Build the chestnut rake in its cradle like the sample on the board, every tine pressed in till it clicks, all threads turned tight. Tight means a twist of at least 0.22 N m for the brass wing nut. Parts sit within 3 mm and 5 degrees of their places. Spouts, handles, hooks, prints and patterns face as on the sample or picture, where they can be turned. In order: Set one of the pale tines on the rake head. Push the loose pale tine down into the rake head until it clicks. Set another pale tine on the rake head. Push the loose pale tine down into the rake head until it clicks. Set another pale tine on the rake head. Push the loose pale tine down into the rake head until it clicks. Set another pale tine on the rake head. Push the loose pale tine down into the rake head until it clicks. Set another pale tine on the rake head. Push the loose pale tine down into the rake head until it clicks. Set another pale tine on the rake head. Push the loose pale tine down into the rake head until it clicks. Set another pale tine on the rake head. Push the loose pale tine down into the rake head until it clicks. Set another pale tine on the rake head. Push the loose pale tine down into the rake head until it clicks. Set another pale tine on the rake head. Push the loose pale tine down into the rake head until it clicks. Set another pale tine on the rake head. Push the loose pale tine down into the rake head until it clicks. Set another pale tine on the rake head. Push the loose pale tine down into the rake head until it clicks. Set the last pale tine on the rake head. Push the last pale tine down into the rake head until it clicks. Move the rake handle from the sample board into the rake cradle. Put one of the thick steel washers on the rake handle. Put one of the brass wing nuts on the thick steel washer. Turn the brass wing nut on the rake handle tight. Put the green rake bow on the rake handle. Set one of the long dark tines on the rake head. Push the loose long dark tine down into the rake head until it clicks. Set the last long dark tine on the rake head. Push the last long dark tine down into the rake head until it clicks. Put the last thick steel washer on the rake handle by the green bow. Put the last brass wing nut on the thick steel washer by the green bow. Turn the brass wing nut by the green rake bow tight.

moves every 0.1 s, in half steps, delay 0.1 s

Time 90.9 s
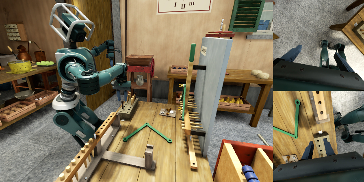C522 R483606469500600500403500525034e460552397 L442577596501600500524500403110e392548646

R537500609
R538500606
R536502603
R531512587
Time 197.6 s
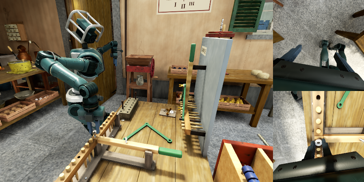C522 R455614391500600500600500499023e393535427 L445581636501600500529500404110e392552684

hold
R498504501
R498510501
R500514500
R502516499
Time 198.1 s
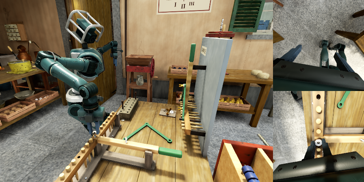C522 R454616391500600500600500499023e393535427 L445581636501600500529500404110e392552684

R500520500
R500520500
R500512500
hold
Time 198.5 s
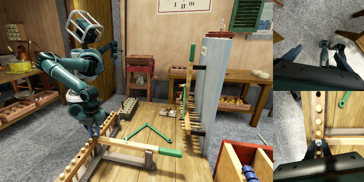C522 R455620391500600500600500499023e394536426 L445581636501600500529500404110e392552684

hold
R500500500500500500510
R500500500500500500506
hold
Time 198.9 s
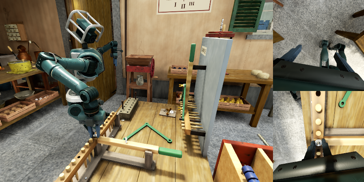C522 R455620391500600500600500499029e394536426 L445581636501600500529500404110e392552684

hold
R500496500
R500474500
R503450501
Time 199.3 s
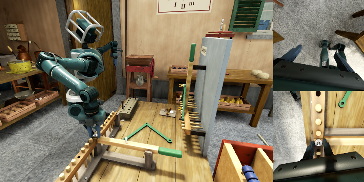C522 R455619391500600500600500499029e394535427 L445581636501600500529500404110e392552684

R517434514500502500500e494484507
R537434534500504500497
R560456552500506500500
R576480567502506499500
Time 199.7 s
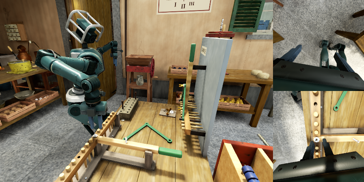C522 R460606396500600499600500497026e395531427 L445581636501600500529500404110e392552684

R585496574502504499500e549504483
R584500572500504500500
R583500573500506500500
R583500573500506500500
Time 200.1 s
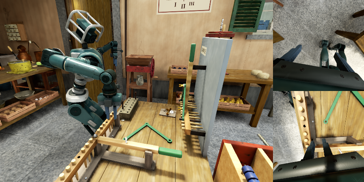C522 R480605413500600500600500492026e407532424 L445581636501600500529500404110e392552684

R583500573500506500500e572524484
R583502573e574534485
R583502573502504499500
R583500573502506499500
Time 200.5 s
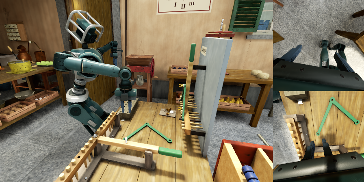C522 R495605427500600500599500489026e423538421 L445581636501600500529500404110e392552684

R583500573500506500500
R584500572499506498500
R584502572499506498500
R583500573500504500500
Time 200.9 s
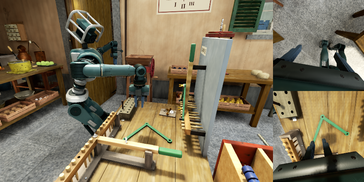C522 R513605443500600500599500485026e443550422 L445581636501600500529500404110e392552684

R583500575500504500500
R583500575500506500500
R583502573e594546559
R583502573499504498500e588532566
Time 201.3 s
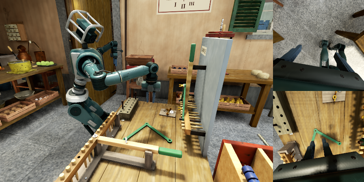C522 R532605460499600500598501481026e464565433 L445581636501600500529500404110e392552684

R583500573499506498500
R581500574500506500500
R583500575500504500500
R582504571499504498500
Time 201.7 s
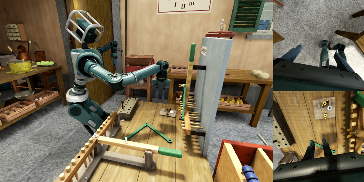C522 R548604474499600500597501477026e482568450 L445581636501600500529500404110e392552684

R568522560499504498500
R552544543499504498500
R530568524
R510584509501502497500
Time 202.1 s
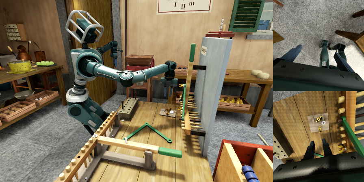C522 R561610486499600500597501474026e491569465 L445581636501600500529500404110e392552684

R501592497
R501588497
R500578500500502500500
R500562500
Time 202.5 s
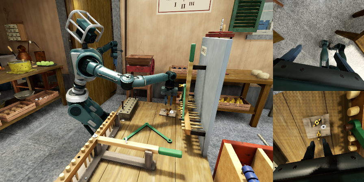C522 R562629486500600500596500473026e489577466 L445581636501600500529500404110e392552684

R499536498
hold
hold
hold
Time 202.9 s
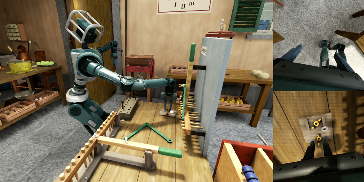C522 R562636486500600500596500473026e489578466 L445581636501600500529500404110e392552684

hold
R500512500
R500526500
R500536500
R502536499
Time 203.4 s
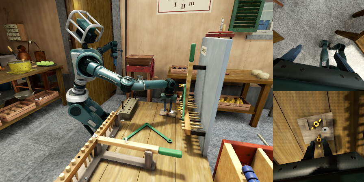C522 R562640486500600500596500473026e489580467 L445581636501600500529500404110e392552684

R499528498
R499520498
R500510500
hold
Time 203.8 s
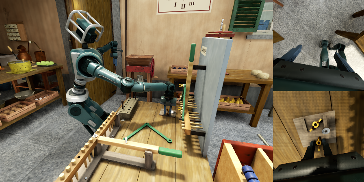C522 R562645486500600500596500473026e489582468 L445581636501600500529500404110e392552684

hold
R500498500500500500474
hold
R500500500
hold
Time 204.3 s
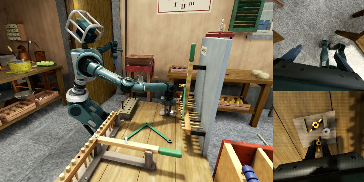C522 R562645486500600500596500473016e489581468 L445581636501600500529500404110e392552684

R500496500
R500474500
R500446500500498500500
R500414500500490500500
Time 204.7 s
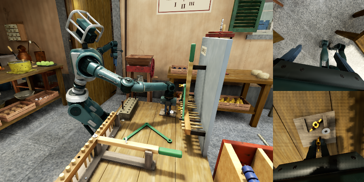C522 R562639486500600500596500473015e489580467 L445581636501600500529500404110e392552684

R500396500500484500500
R497388499500482500500
R490390493500480500500
R472400477500476500500
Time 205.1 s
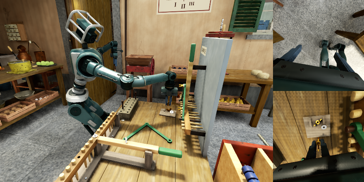C522 R561619486501600500599499484015e489571462 L445581636501600500529500404110e392552684

R453416462501474502500
R434446444501474502500
R421472435501476502500
R414492429501478502500
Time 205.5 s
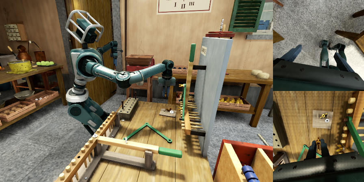C522 R550604476501600500600499503015e480567447 L445581636501600500529500404110e392552684

R411498428501478502500
R411502428500478500500
R411502428500478500500
R411502428501480502500
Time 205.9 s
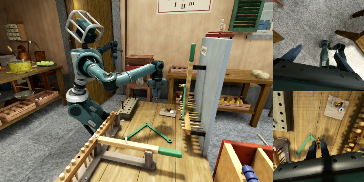C522 R529603459501600500598499521015e460562430 L445581636501600500529500404110e392552684

R413500427501480502500
R413500427501478502500
R413500427500478500500
R411500428500480500500
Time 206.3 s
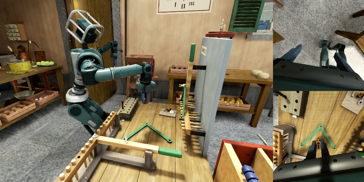C522 R510604443500600500593500536015e438547421 L445581636501600500529500404110e392552684

R411498428500480500500e400438496
R413498427500480500500e408452504
R413500427500478500500e410460509
R411500428499478503500e414468514
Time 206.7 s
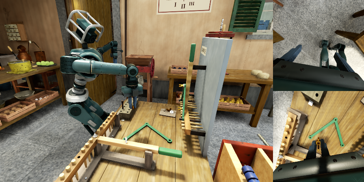C522 R494603430501600500588499548015e417535422 L445581636501600500529500404110e392552684

R412500430499480503500
R414500429500480500500
R414500429500478500500
R413500427500478500500e433498521
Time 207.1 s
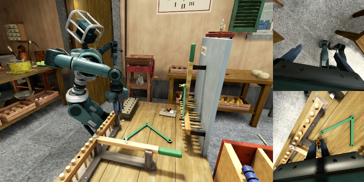C522 R475604415501600500579499561015e401531426 L445581636501600500529500404110e392552684

R414500429500478500500e439504520
R428504440498482501500e453506517
R442508453498486501500
R454516461501488502500
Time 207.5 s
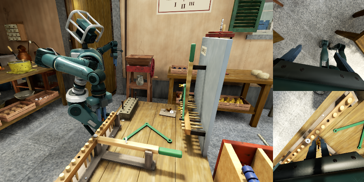C522 R459604401501600500570499572015e390532429 L445580636501600500529500404110e392552684

R461522467501490502500
R472532477498492501500
R483536486
R491524495500498500500
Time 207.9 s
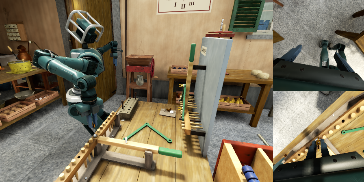C522 R451610395500600500565500576015e388534430 L445581636501600500529500404110e392552684

R499508498
R500500500
hold
R500500500
hold
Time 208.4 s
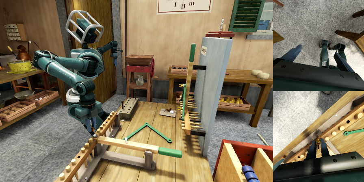C522 R451612394500600500564500577015e388534430 L445581636501600500529500404110e392552684

hold
R508502494
R515506489
R518508486
R516506486
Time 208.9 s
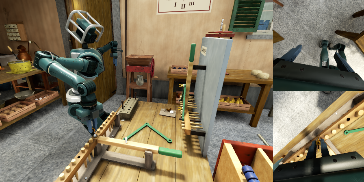C522 R453613392500600500564500577015e391535428 L445581636501600500529500404110e392552684

R511502491
hold
R500500500
hold
hold
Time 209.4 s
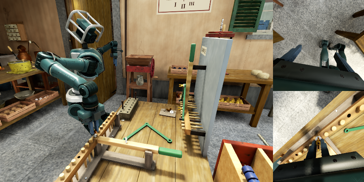C522 R455613391500600500564500577015e392536427 L445581636501600500529500404110e392552684

R500504500
R500508500
R500512500
R500512500
R500512500
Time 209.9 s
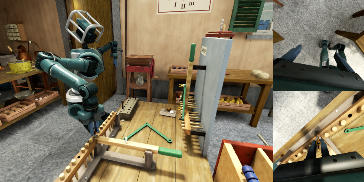C522 R454615391500600500564500577015e393536427 L445581636501600500529500404110e392552684

R500512500e499508498
R500508500e497508499
R500504500500508500500e500502500
R500504500500546500500e503494501
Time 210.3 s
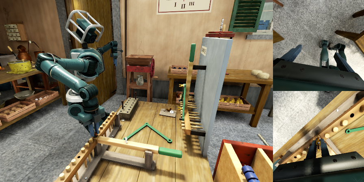C522 R455617391500600500566500575015e393537427 L445581636501600500529500404110e392552684

R500504500500580500500
R500504500500562500500
hold
hold
